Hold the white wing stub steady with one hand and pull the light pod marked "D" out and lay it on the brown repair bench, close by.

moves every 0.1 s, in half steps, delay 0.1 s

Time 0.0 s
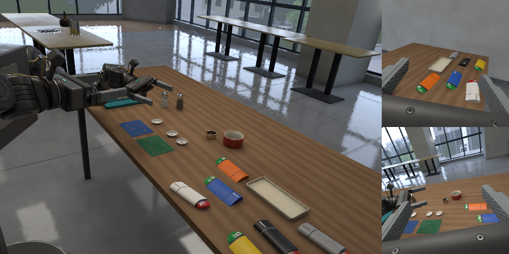C527 R454566429566507574574503433110e413581319 L480601508585507448448518417110e395635587

hold
R504496500
R517486499505504497500
R543466497511512495500e523518525
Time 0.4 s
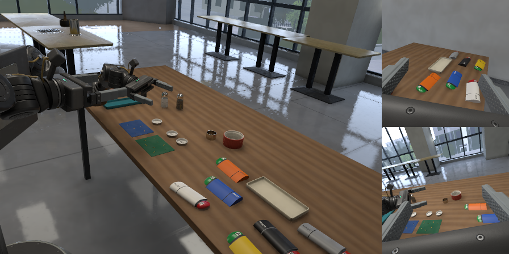C527 R455565429567507574574503433110e414582319 L480601508585507448448518417110e395635587

R572446492519522493500e540528538
R604430481527532492500e549544556
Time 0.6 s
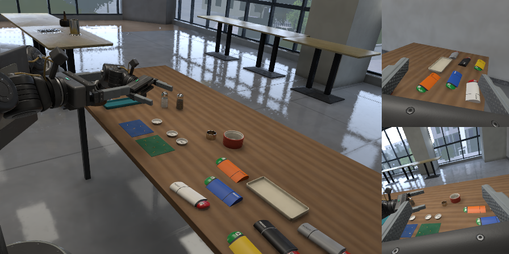C527 R458563429569504573572504431110e415583320 L480601507585507448448518417110e395635587

R628430466533540495500e552560568
R650442442537550502500e557574586
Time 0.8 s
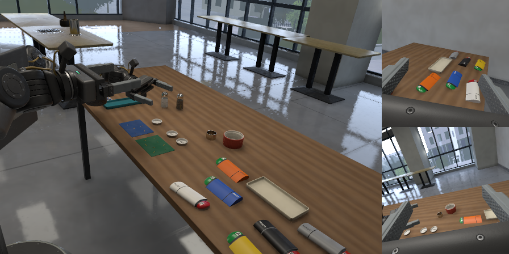C527 R467556428575496566566507425110e419586325 L480601508585507448448518417110e395635587

R661474420538558515500e558586603
R671524403538564528500e549598616
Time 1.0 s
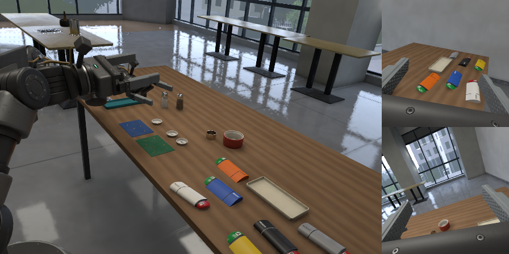C527 R485549421587489549550520416110e428597337 L480601508585507448448518417110e395635587

R663584395533564542500e535606625
R648648396527564556500e522608629
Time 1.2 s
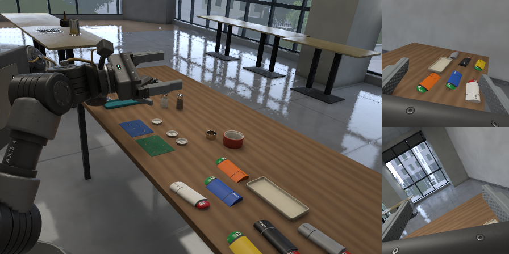C527 R497550414594491534535531412110e430601343 L480601508585507448448518417110e395635587

R617704411519556568500e508606632
R582740434513548578500e497598628
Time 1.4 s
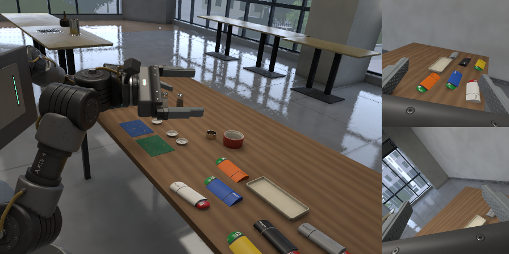C527 R511562404599505515511544411110e432612355 L480601508585507448448518417110e395635587

R540750463508534578500e486584615
R506742488505524575500e480572603
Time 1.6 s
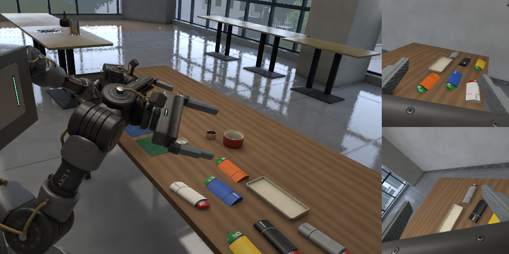C527 R522590396593536498480547414110e432625372 L481601508585507448448518417110e395635587

R485710505502516565500e478558584
R475660512500508551500e481540567
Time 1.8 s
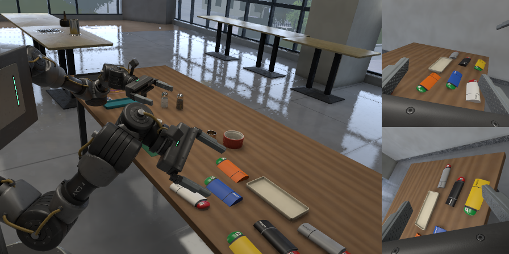C527 R522613395582557493464542417110e430631380 L480601508585507448448518417110e395635587

R477606511499504536500e488524544
R486550507
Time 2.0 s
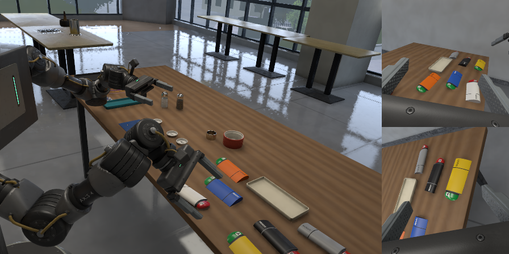C527 R520625396574567491457537418110e429633383 L480601508585507448448518417110e395635587

hold
hold
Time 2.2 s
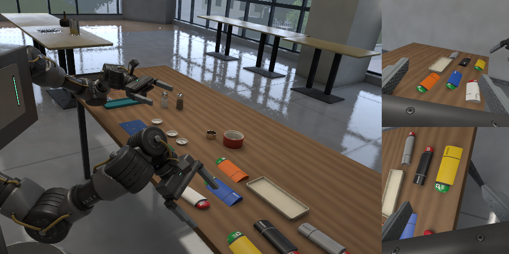C527 R519631397569572491454534418110e428634386 L480601508585507448448518417110e395635587

hold
R500500504499500503460 L503506492502500504464
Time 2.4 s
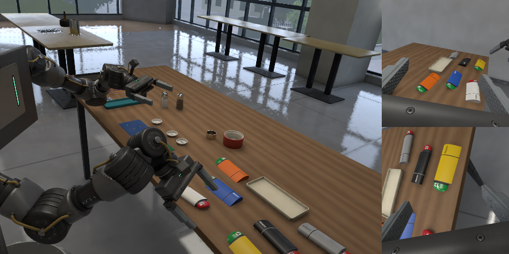C527 R518631397569572491454534418110e428635386 L480601508585507448448518417110e395635587

R500504509500502504460 L508516480503502507500
R501508517499504507460 L517532461507504514500
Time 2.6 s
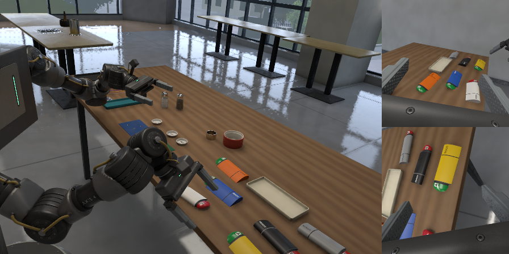C527 R518631397568573491454533418110e428634386 L481601507585508448447518417110e395635587

R502514523499506512463 L523548442509504520500
R502520532497506517500 L531562425513506527500
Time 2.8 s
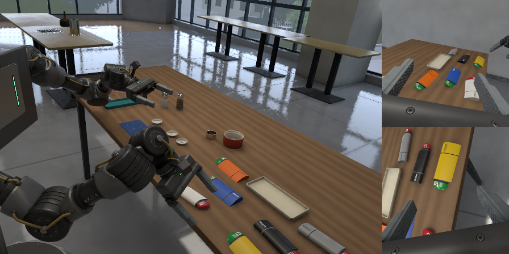C527 R518632400566574489451531419081e429633388 L482605503584514447445517418082e402633583

R499524540497508521500 L535572415514506533500
R501526548496508524500 L536576412515508537500
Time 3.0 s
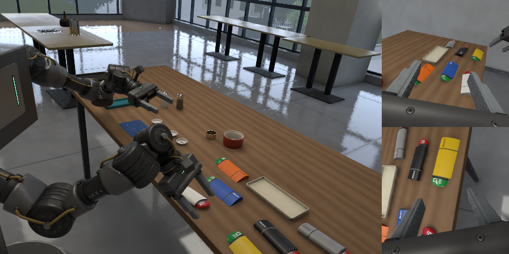C527 R519635403561578487448528419066e430630390 L486611495581524446442515420074e411631578

R502528555497510526500 L535576410517508536500
R502528555497512526500 L535576410517508536500
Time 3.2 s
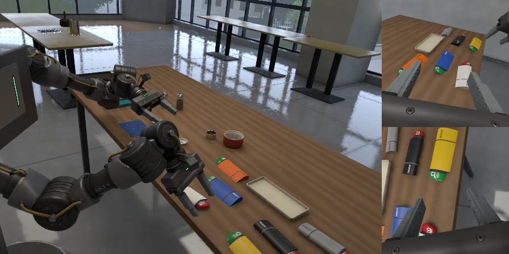C527 R519637406556582485444524420066e431628392 L488617489577533446440513421074e415630574

R500528555497512526500 L535576410516506534500
R499528554497510526500 L533574411516506534500e574462414
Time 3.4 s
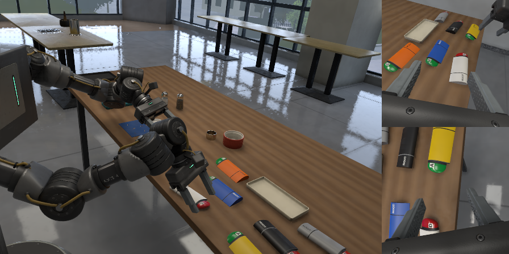C527 R519640413546587482438516423066e435621397 L493626478570547446435509424074e428626562

R500528555497510526500 L533576411516508534500e568460410
R498524547497508521500 L531576421516506532500e554470414
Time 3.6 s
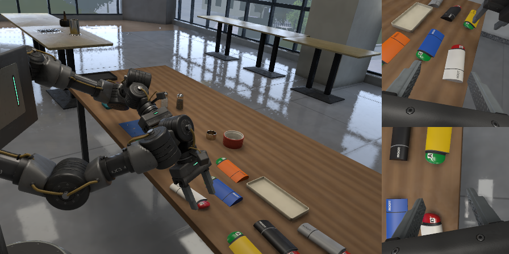C527 R519643418537591479434509425066e437614401 L496633469563558448433506426074e434622553

R499518540497508517500 L528580429513506527500
R499512529497506512500 L521570450508504516500
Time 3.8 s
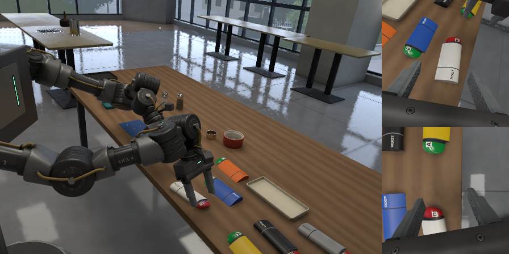C527 R519646423529593477432504427066e438608404 L499641461555567449431502428074e438621545

R500506518498504510500 L515556471503502507500
R498504510 L506534490
